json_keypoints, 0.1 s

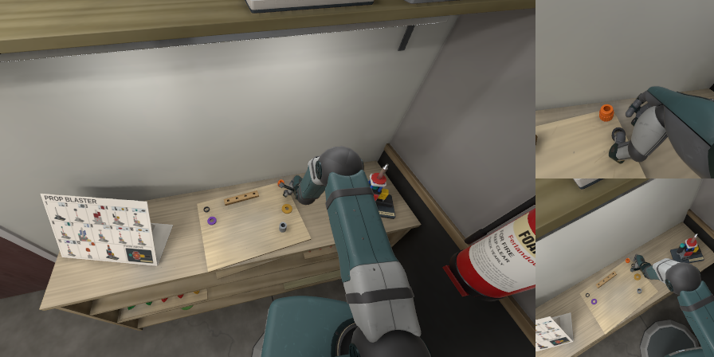R 667 218 43, 14 48 -87, 96 -29 0, 20, tips 16 22 106, 17 72 108, 6 43 74. Base. Head 11 51. Camera 15 188 927, 61 12 -78, 19 -98 0
{"arm": {"points": [650.2, 161.3, 147.0, 647.8, 224.3, 42.9, 686.5, 212.7, 42.8], "thumb": [16.3, 22.1, 106.4], "index": [16.6, 71.7, 108.0], "middle": [6.3, 43.4, 74.1]}, "base": [0.0, 0.0, 0.000], "head": [0.189, 0.895]}

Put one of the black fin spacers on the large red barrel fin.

{"arm": {"points": [650.9, 166.1, 143.3, 648.3, 229.5, 39.4, 687.5, 217.9, 39.4], "thumb": [16.3, 21.8, 106.5], "index": [16.3, 71.9, 108.0], "middle": [6.3, 43.5, 73.9]}}
